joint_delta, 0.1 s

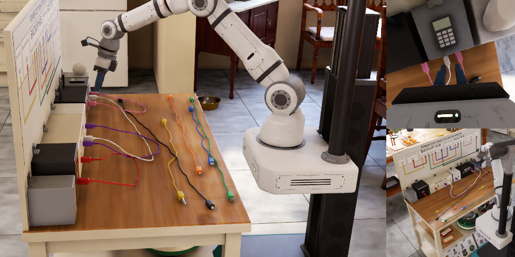R joints 29 41 76 7 48 -22, 678 -320 845, 27 -5 -96, -19 -98 0, 22. Torso joints 347. Base. Camera 555 1654 1471, -11 -92 -37, -99 11 3

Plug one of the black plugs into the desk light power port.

R502486520466487618500 B500500500
